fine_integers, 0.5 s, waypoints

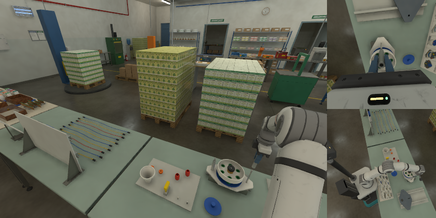R 609 -250 247, 0 0 -100, -95 30 0, 17. Base. Camera 14 164 838, 87 14 -48, 15 -99 0
60861,-25004,24711,18575,-25295,-28,1705,0,0,0

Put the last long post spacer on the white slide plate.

60892,-24946,17545,18580,-25311,-6,5,-8,0,-6
